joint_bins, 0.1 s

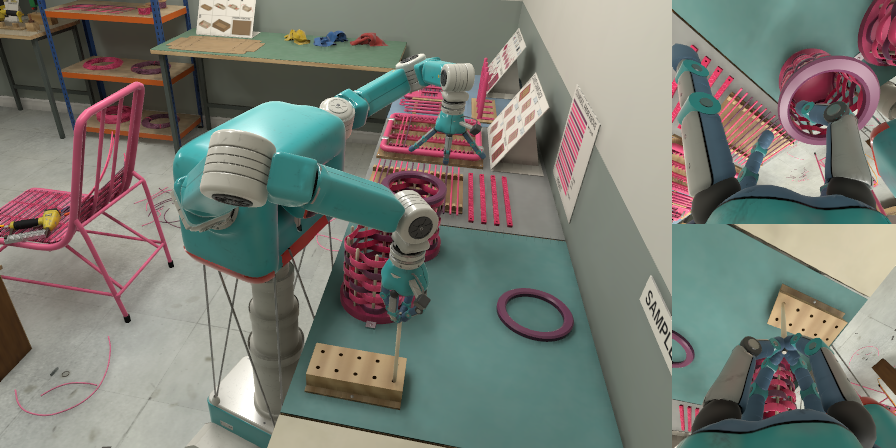R joints 129 58 -125 102 -53 64 52, 461 -234 225, 0 0 -100, -100 10 0, 1, tips 0 -7 122, 7 0 123, 0 8 122, -7 0 123. L joints 76 90 -47 122 -68 102 -20, 352 348 281, 1 -1 -100, 28 -96 1, 39, tips 0 26 123, 95 0 110, 0 -26 123, -95 0 109. Torso joints 417. Base. Camera 680 -919 880, -39 74 -54, 88 47 2

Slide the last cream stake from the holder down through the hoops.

133 124 133 123 133 136 130 0 128 128 128 128 128 128 128 128 128 128 128 128 128 128 128 128 128 128 128 80 128 128 128 128 128 128 128 128 128 128 128 128 128 128 128 128
